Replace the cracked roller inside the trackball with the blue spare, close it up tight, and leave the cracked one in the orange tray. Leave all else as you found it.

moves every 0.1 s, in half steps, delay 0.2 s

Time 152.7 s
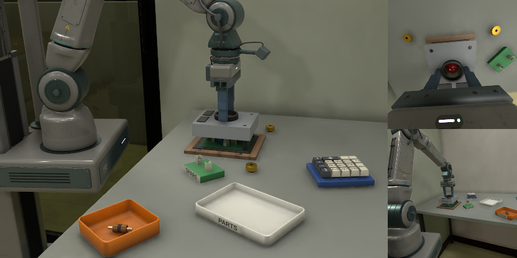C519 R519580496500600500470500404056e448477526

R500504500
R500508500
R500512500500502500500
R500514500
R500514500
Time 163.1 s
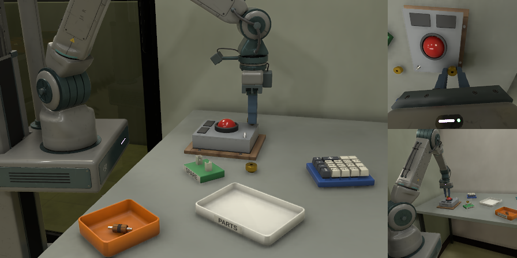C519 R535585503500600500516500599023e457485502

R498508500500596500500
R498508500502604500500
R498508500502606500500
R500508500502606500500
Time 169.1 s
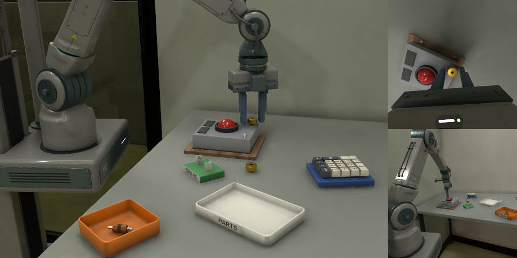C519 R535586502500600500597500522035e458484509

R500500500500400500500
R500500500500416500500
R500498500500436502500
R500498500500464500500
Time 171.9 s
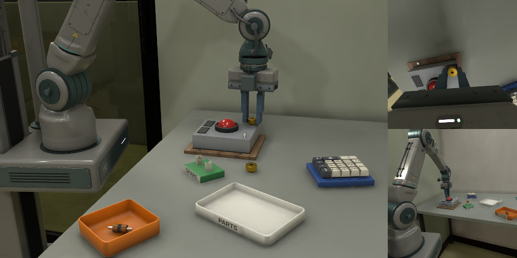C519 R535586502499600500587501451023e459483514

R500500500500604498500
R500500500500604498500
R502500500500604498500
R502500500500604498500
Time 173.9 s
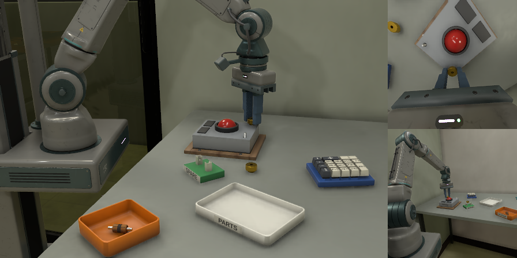C519 R535586502500600500447500585023e465485535

hold
hold
hold
R500500500500496500500
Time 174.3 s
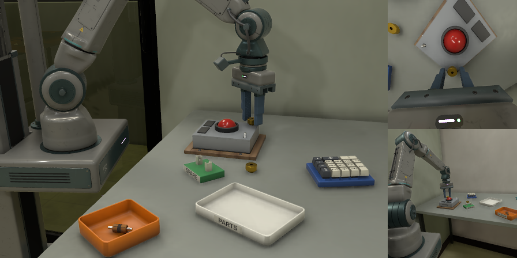C519 R535586502500600500449500586035e464485535

R500500500500474500500
R500500500500448500500
R500500500500424500500
R500500500498406500500
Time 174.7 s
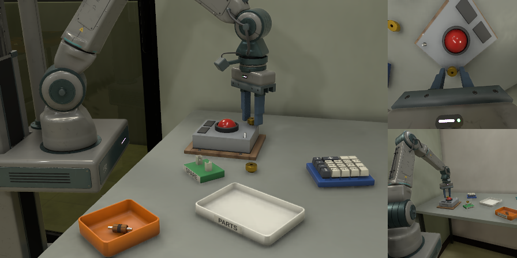C519 R535586502500600500442500581035e464485535

R500498500498398500500
R500500500500396500500
R502500500500396500500
R500500500498396500500
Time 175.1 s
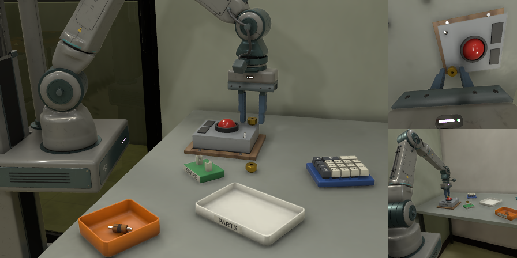C519 R535586502500600500407500538035e463484530

R500498500498396500500
R500500500500396500500
R500500500500396500500
R500500500500396500500
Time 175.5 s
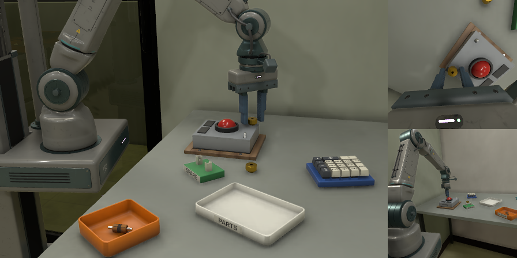C519 R535586503500600500412500452035e462483526

R500500500498396500500
R500500500498396500500
R498500500498396502500
R500500498500396502500
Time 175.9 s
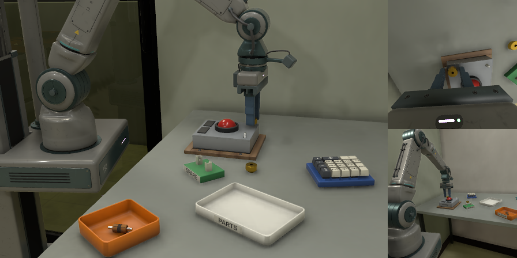C519 R535586503500600500473500404035e461483521

R500500500500396500500
R500500500500396500500
R500500500498396500500
R500502500498396500500
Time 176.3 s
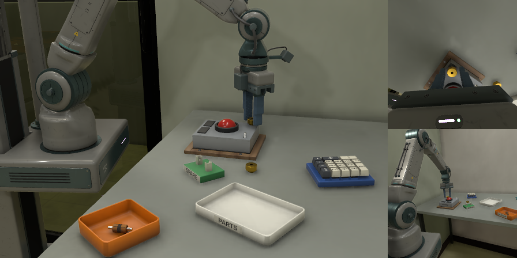C519 R535586502500600500549500413035e460483517

R500500500500396500500
R500500500500396500500
R500500500500396500500
R500500500500396500500
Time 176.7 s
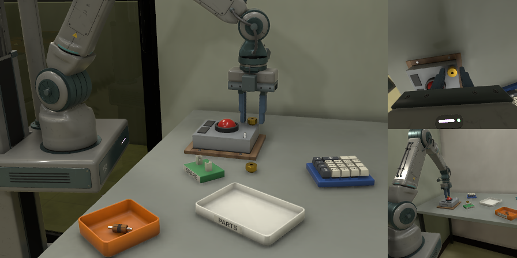C519 R535586503500600500596500473035e459484512

R500500500498396500500
R500500500498396500500
R500500500500396500500
R500500498500400502500
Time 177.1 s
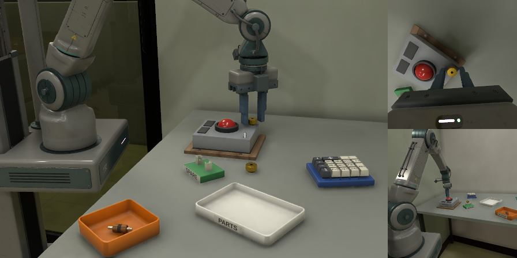C519 R535586503500600500587500550035e458484507

R500500500500416500500
R500500502500434500500
R498500500500464500500
R500500500500488500500
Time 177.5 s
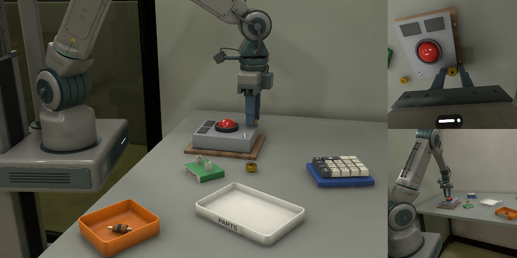C519 R535586503500600500532500595035e457485502

hold
hold
R500500500500502500491
hold
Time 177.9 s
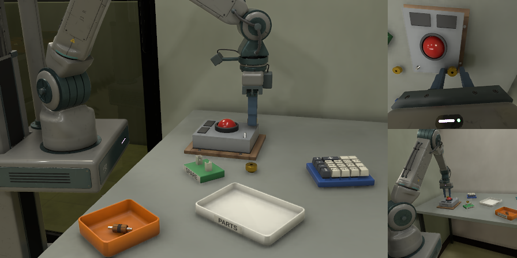C519 R535586503500600500515500599035e457486501

R500500500500500500491
hold
R500500500500500500491
hold
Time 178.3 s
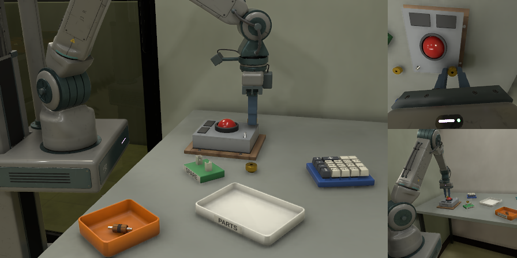C519 R535586503500600500516500599023e457486501

R500500500500504500500
R500500500500526500500
R500500500500552500500
R500500500500576500500
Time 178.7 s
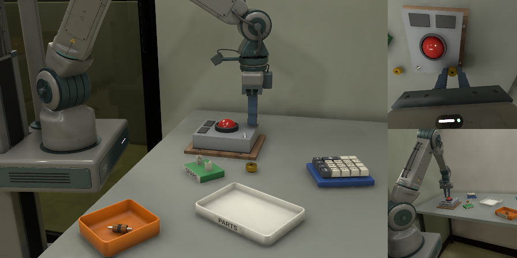C519 R535586503500600500519500598023e457486501

R500500500500594500500
R500500500500602498500
R500500500502604498500
R500500500502604498500
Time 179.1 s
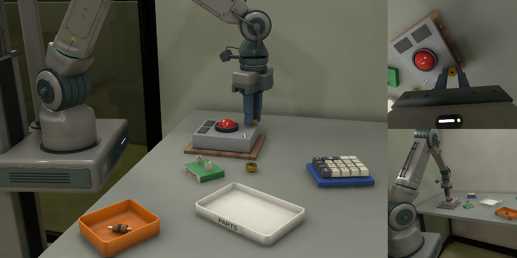C519 R535586503500600500572501569023e458485505

R500500502502604498500
R500500502502604498500
R502500500502604498500
R502500500502604498500
